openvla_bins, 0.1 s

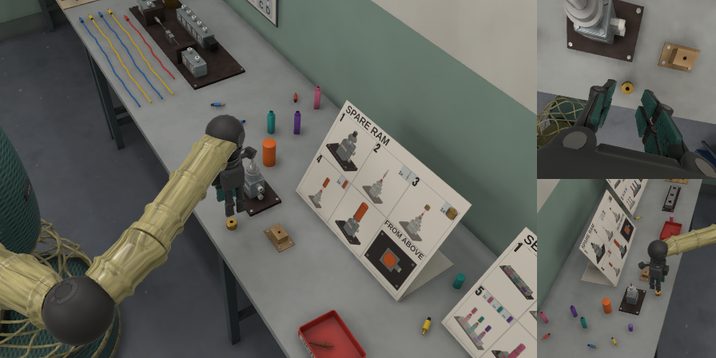R -96 56 1345, 0 67 74, 44 66 -60, 44. Base. Camera 1130, 0 -68 -74

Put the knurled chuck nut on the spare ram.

128 136 136 128 127 127 100 128 128 128
